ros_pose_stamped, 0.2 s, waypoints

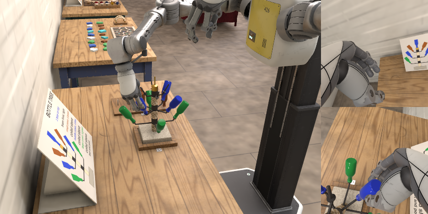R 648 77 990, -37 -33 -87, 19 89 -42, 25, tips 15 29 134, 26 70 136, 7 70 136, -11 47 60. L 529 384 1345, 7 -16 -98, -91 -42 0, 39, tips 14 -23 134, 26 -78 136, 7 -78 136, -11 -43 71. Base. Camera 825 1168 1577, -20 -85 -48, -97 22 1
right_pose: {position: {x: 0.6478, y: 0.0771, z: 0.9904}, orientation: {x: -0.133, y: -0.957, z: 0.196, w: 0.166}}
right_gripper: {position: 0.0252}
right_thumb: {thumb_x: 0.0149, thumb_y: 0.0286, thumb_z: 0.1341}
right_index: {index_x: 0.0256, index_y: 0.0697, index_z: 0.1356}
right_middle: {middle_x: 0.0066, middle_y: 0.0702, middle_z: 0.1356}
right_ring: {ring_x: -0.0107, ring_y: 0.0469, ring_z: 0.0602}
left_pose: {position: {x: 0.5285, y: 0.3838, z: 1.3450}, orientation: {x: 0.840, y: -0.535, z: 0.073, w: 0.047}}
left_gripper: {position: 0.0391}
left_thumb: {thumb_x: 0.0140, thumb_y: -0.0229, thumb_z: 0.1343}
left_index: {index_x: 0.0260, index_y: -0.0784, index_z: 0.1359}
left_middle: {middle_x: 0.0069, middle_y: -0.0781, middle_z: 0.1355}
left_ring: {ring_x: -0.0110, ring_y: -0.0435, ring_z: 0.0710}
base: {forward: 0.0000, left: 0.0000, turn_left: 0.000}

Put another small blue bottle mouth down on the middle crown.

right_pose: {position: {x: 0.6485, y: 0.0776, z: 0.9925}, orientation: {x: -0.132, y: -0.957, z: 0.196, w: 0.167}}
right_gripper: {position: 0.0277}
right_thumb: {thumb_x: 0.0149, thumb_y: 0.0276, thumb_z: 0.1341}
right_index: {index_x: 0.0257, index_y: 0.0708, index_z: 0.1356}
right_middle: {middle_x: 0.0066, middle_y: 0.0719, middle_z: 0.1353}
right_ring: {ring_x: -0.0107, ring_y: 0.0470, ring_z: 0.0602}
left_pose: {position: {x: 0.5284, y: 0.3841, z: 1.3450}, orientation: {x: 0.840, y: -0.535, z: 0.073, w: 0.047}}
left_gripper: {position: 0.0399}
left_thumb: {thumb_x: 0.0139, thumb_y: -0.0221, thumb_z: 0.1342}
left_ring: {ring_x: -0.0111, ring_y: -0.0443, ring_z: 0.0706}
base: {forward: -0.0003, left: -0.0007, turn_left: 0.000}
